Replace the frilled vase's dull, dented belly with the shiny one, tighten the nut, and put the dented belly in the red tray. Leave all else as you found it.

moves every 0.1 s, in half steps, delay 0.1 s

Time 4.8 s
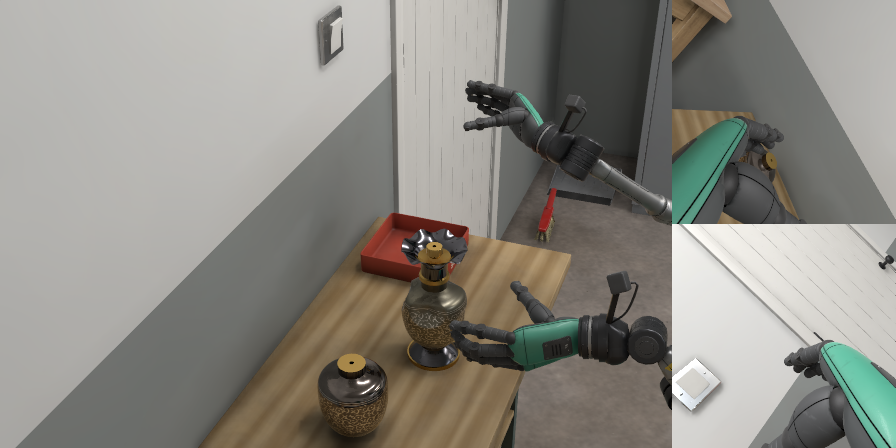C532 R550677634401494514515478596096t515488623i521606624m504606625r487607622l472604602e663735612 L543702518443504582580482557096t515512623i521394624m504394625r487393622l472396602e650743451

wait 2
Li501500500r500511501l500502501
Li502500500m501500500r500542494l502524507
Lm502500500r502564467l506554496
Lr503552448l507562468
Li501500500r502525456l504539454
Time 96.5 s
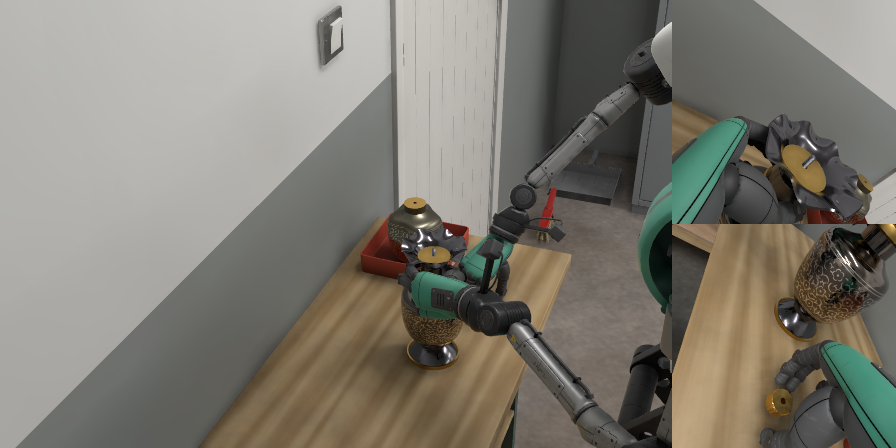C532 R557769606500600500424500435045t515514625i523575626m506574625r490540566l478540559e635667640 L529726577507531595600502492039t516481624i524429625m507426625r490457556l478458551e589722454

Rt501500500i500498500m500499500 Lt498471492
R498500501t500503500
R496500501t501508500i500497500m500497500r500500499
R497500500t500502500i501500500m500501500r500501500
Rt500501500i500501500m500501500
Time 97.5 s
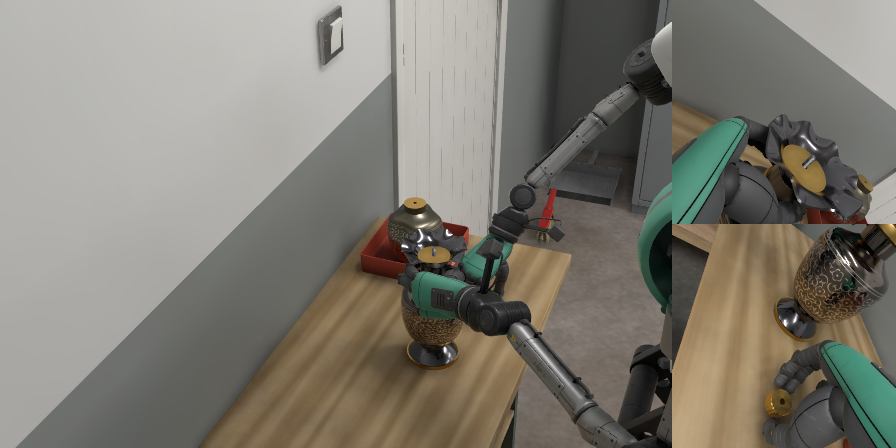C532 R557769606500600500424500435035t515522624i524572625m506572625r490541566l479539559e635667640 L529726577507531595600502492039t516481624i524429625m507426625r490457556l478458551e589722454

Rt500502500i500499500m500499500
Rt500505498i499499499m500500499r500500499l500501499
Rt501511496i499497498m500498497r500500497l500500498
Rt501513496i499494498m500495497l501500497
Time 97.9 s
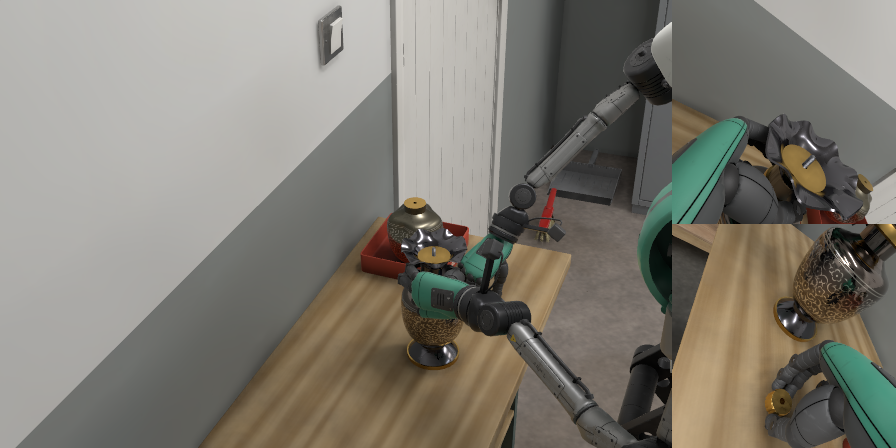C532 R557769606500600500424500435023t515528625i524566626m506565626r490540566l479539559e635667640 L529726577507531595600502492039t516481624i524429625m507426625r490457556l478458551e589722454

Rt501511497r500500497l501500497
Rt501511497i499491498m500493498r500500497
Rt501509498i499492498m500495499r500500497l500500498
R498488501t500507498i499494498m500496499r500500497l500500498e497488502
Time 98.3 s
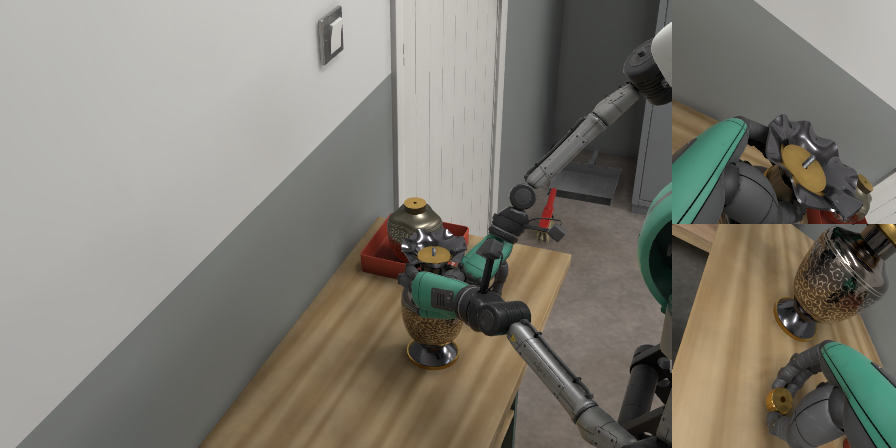C532 R557770606500600500424500436020t515530624i524565625m506564624r490540562l479539556e635667640 L529726577507531595600502492039t516481624i524429625m507426625r490457556l478458551e589722454

R498470501r500500497l500500498
R498442501500492500500t501508498i499495499l500501498
R500420500500478500500r500501498l500501498
R500402500500462500500
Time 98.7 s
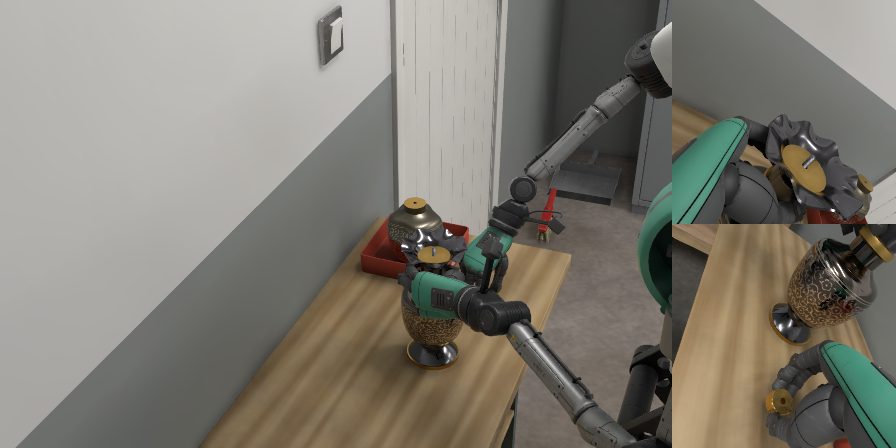C532 R557764606500600500425500434020t515529624i524564625m507563625r491540559l479539553e636663641 L529726577507531595600502492039t516481624i524429625m507426625r490457556l478458551e589722454

R500396500500448500500t501511498i499494499r499501498l500501499e511470505
R500394500499438498500t501513497i499493498m499495499r499501499l500501499e494470502
R497392500499432498500e483472500 Lt497471492i498512497
R497394500500430500500t502514496i499491497m500493498r500501499l500501499e473476497
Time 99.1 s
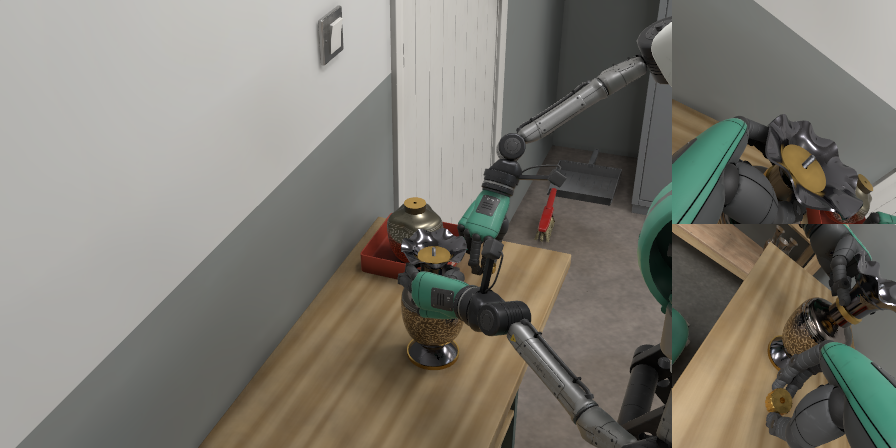C532 R557743606499600500450500413020t515529624i524565626m506564625r490541557l478541552e639657642 L529726577507531595600502492039t516481624i524429625m507426625r490457556l478458551e589722454

R496396498500432500500r500501499e464474494
R495400494499432498500e454472491
R490408490500432497500e443470487
R484418485502430499500t501514496r500502499
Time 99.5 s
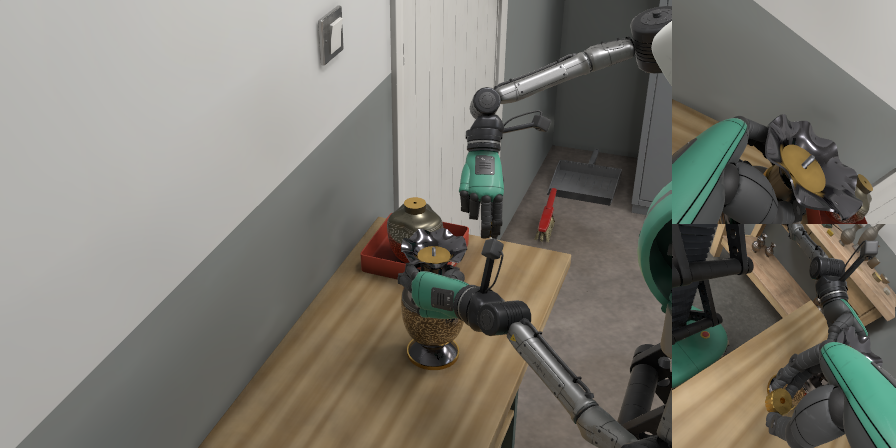C532 R557722605499600500495500400019t515529624i524564625m507563625r490542556l478542551e633652641 L529726577507531595600502492039t515481624i523429625m507426625r490457556l478458551e589722454

R476426478500430500500
R470442470499432498500
R463454463499432498500e405482455
R454468454500432500500e400484444
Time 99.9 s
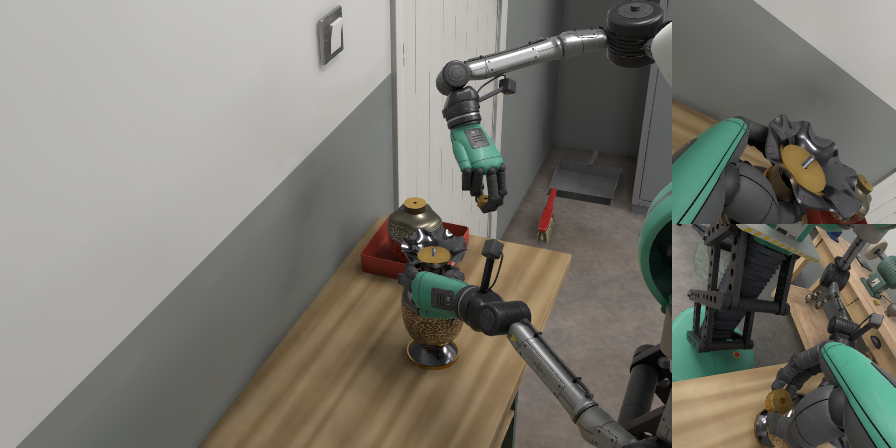C532 R553707602499600500542500409019t515529624i524564625m507563625r490543555l478542551e619647636 L529726577507531595600502492039t515481624i523429625m507426625r490457556l478458551e589722454

R447480445500432500500e402490433
R442492438500434500500e401500422
R437498434500434500500e403504408
R436506436501434502500e410506397
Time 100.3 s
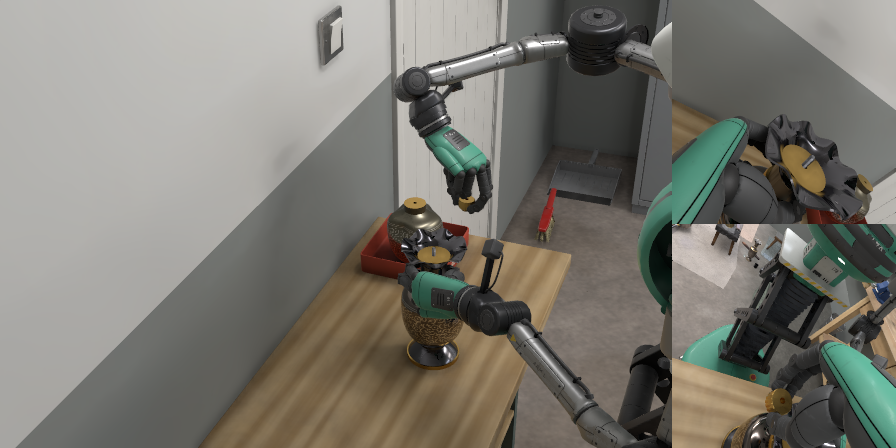C532 R542702591500600499580500439019t515529624i524564625m507563625r490543555l478542551e599645623 L529726577507531595600502492039t515481624i523429625m507426625r490457556l478458551e589722454

R441514439501436502500e423510395
R454522454501448502500e445510411
R474534474501464502500
R489530491501480502500
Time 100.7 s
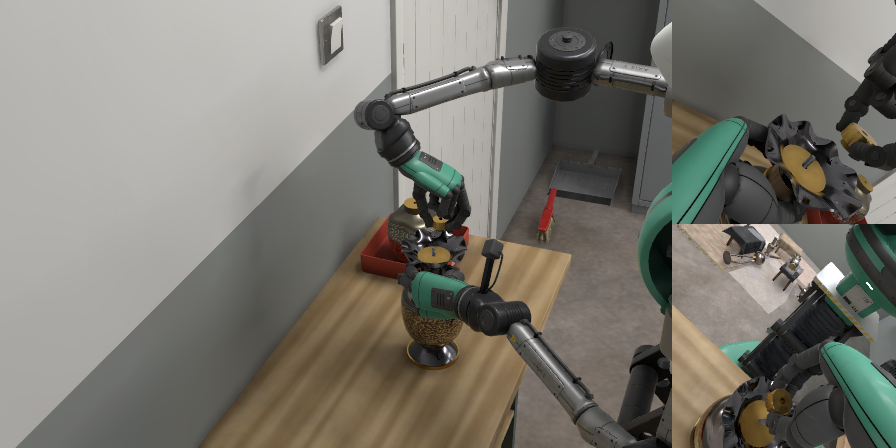C532 R531704579501600500598499479019t515529624i524564625m507563625r490543555l478542551e583647603 L529726577507531595600502492039t515481624i523429625m507426625r490457556l478458551e589722454

hold
hold
hold
hold
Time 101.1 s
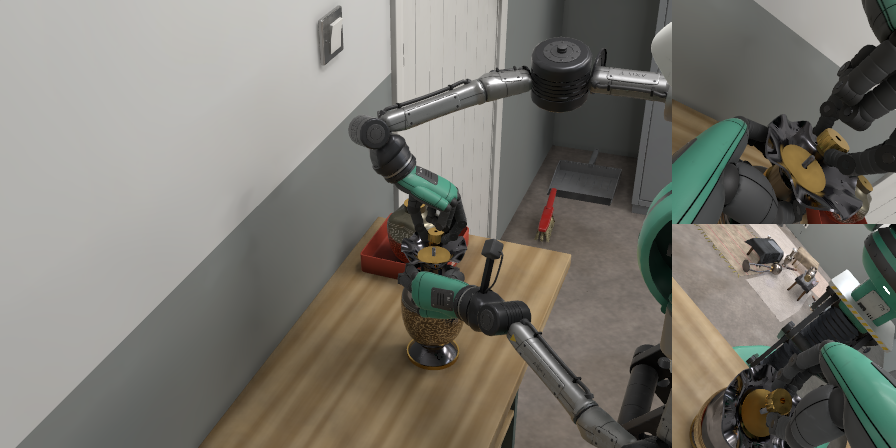C532 R529708578500600500599500488019t515529624i524564625m507563625r490543555l478542551e581649600 L529726577507531595600502492039t515481624i523429625m507426625r490457556l478458551e589722454

R498502501500498500500
R497508500502498499500
R497512500t503514496m499494498
R496512498504502499500
R496510501
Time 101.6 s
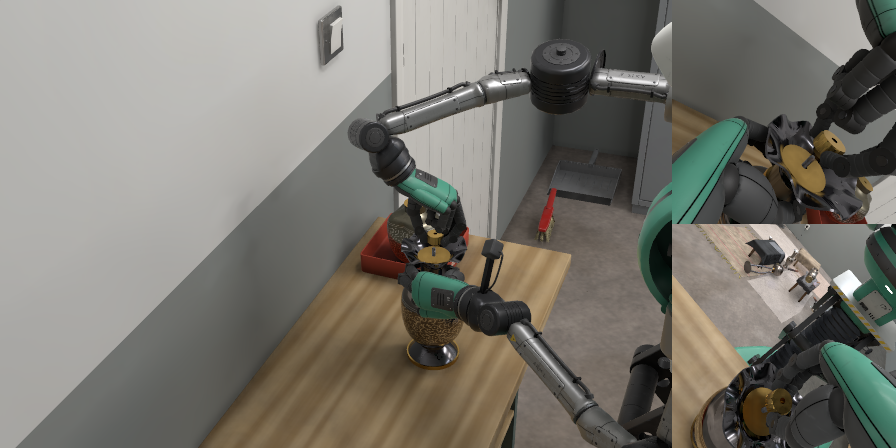C532 R529710578501600501599500489019t515529624i524564625m506563625r490543555l478542551e581650599 L529726577507531595600502492039t515481624i523429625m507426625r490457556l478458551e589722454

R497512500502500499500
R497512500
R499512498
R500512500
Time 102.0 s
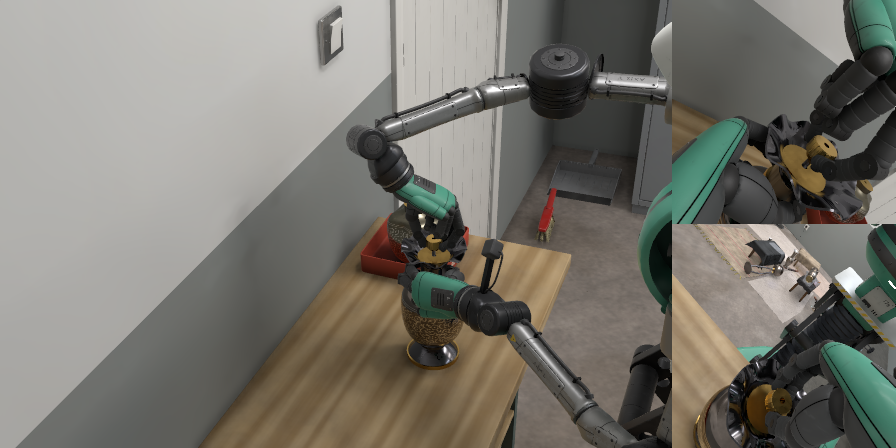C532 R529712578501600502599499488019t516529624i524564625m506562625r490543555l478542551e580651597 L529726577507531595600502492039t515481624i523429625m507426625r490457556l478458551e589722454

R500512500
R498508501t500514496m500495498
R498504501
hold
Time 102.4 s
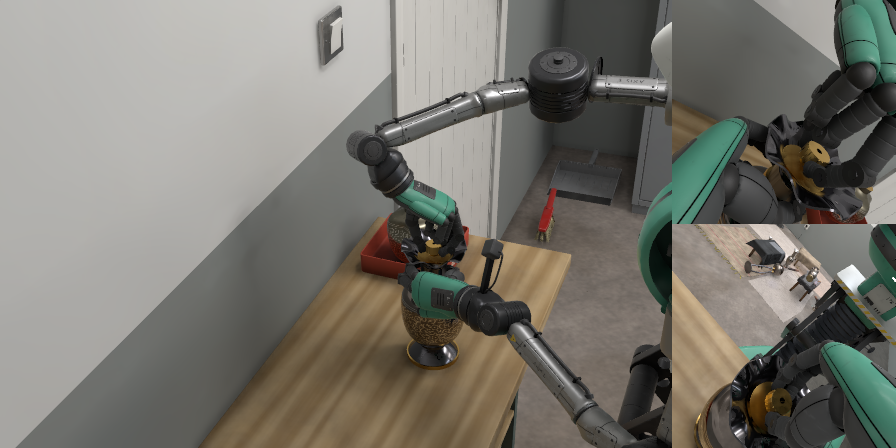C532 R528714577501600502599499488019t516529624i524564625m506562625r490543555l478542551e580652597 L529726577507531595600502492039t515481624i523429625m507426625r490457556l478458551e589722454

hold
R498502501500526500500
R500502503502554499500
R498500504500582497500e522506543
R498500504499600498500
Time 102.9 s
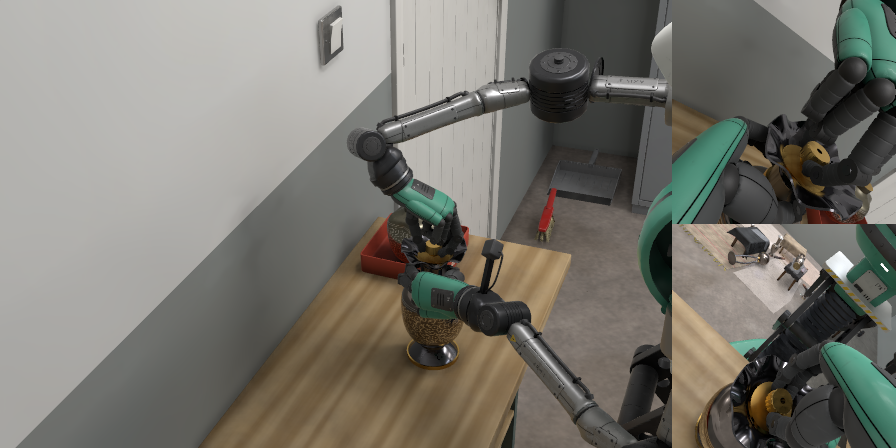C532 R529714578501600503596500471019t515529624i524564625m506562625r490543555l478542551e581653599 L529726577507531595600502492039t515481624i523429625m507426625r490457556l478458551e589722454

R498500504500608500500e550498585 Lt496471492
R499498506500610500500
R499498506499610498500e571490590
R499498506497612500500
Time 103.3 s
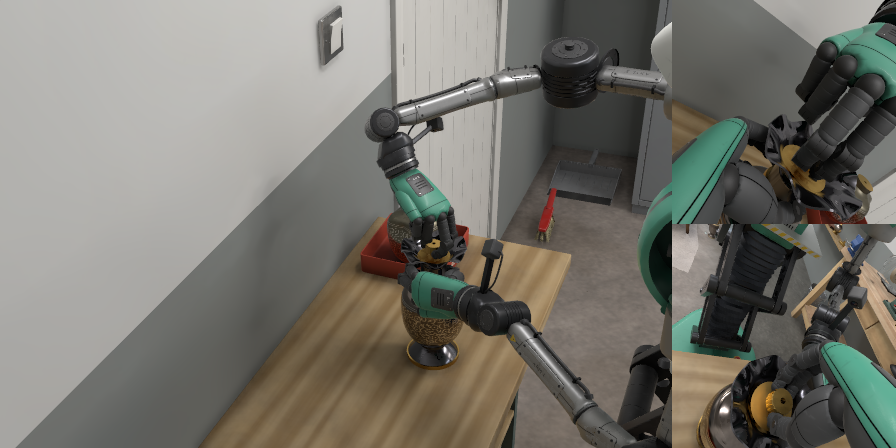C532 R529714578503600502553500415019t514529624i524564625m506563625r490543555l478542551e590653614 L529726577507531595600502492039t515481624i523429625m507426625r490457556l478458551e589722454

R499498506500612500500t504514497e588480579
R501498504500610500500 L500510500
R501498504498608501500e577460551
R500498503498606501500
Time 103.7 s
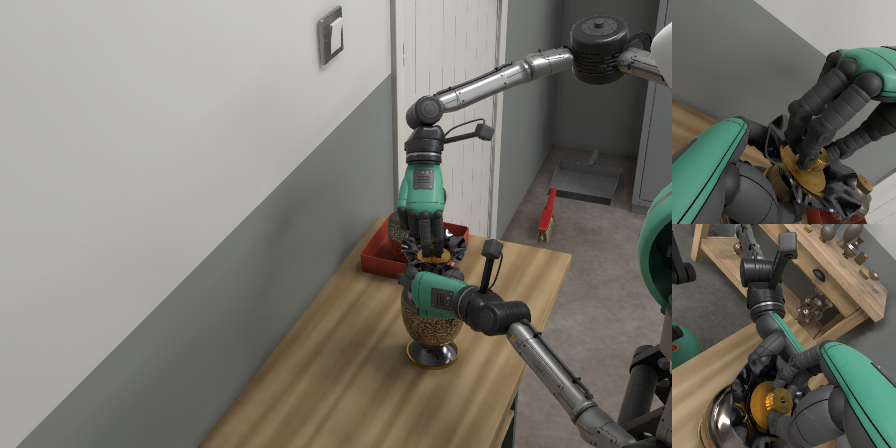C532 R529715578503600500478501403019t515530624i524564625m506563625r490543555l478542551e606650629 L529726577507531595600502492039t515481624i523429625m507426625r490457556l478458551e589722454

R501498502498590501500e539428513 Le503500500
R502498499500572500500
R500498500500562500500
R502500499500558500500
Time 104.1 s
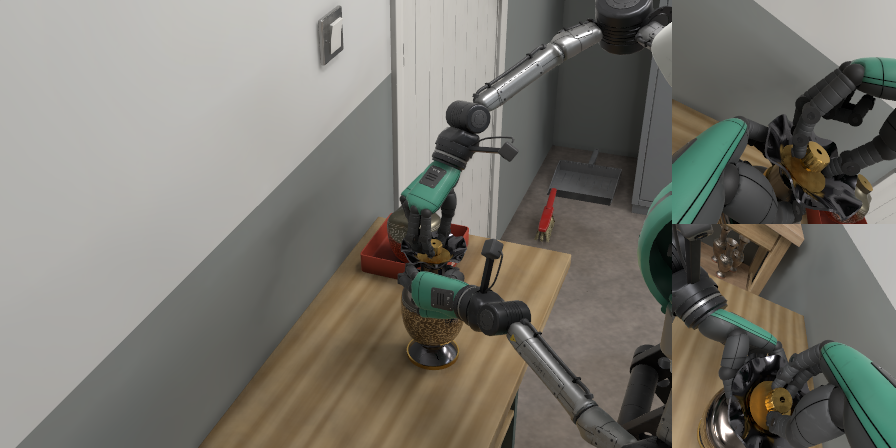C532 R529715578501600498424500435019t515530624i524565625m506563625r490543555l478542551e614637633 L529726577507531595600502492039t515481624i523429625m507426625r490457556l478458551e589722454

R502500499499556498500e494438475
R502500499499554498500e493480488
R502500499499554498500e501520509
R502500499500560500500e501548519
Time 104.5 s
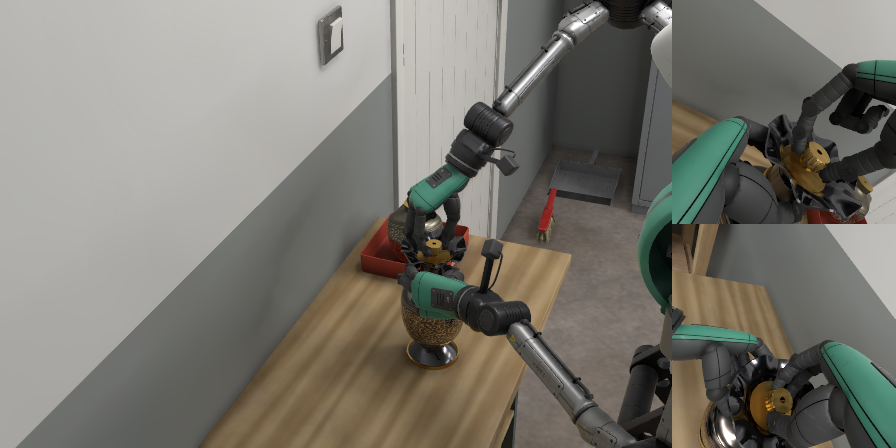C532 R529715578500600497405500469019t515530624i524565625m506563625r490543555l478542551e613626629 L529726577507531595600502492039t515481624i523429625m507426625r490457556l478458551e589722454

R502500499500580500500
R502500499499600498500
R500500497500610497500
R500502497500612497500e421508443
